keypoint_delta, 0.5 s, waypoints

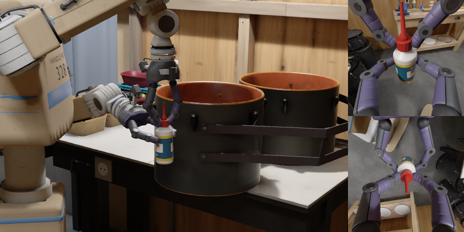R -21 360 1376, 2 100 -2, 78 0 62, 18, tips 0 -17 145, 0 18 146. L -22 406 1377, 66 26 -71, -73 0 -68, 35, tips 0 25 145, 0 -26 145. Camera 628, 0 25 97, 100 -1 0

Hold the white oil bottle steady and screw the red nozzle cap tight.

R500500500485500490515500511t500490500i500509500 L500500500510500510489500490t500468485i500546475
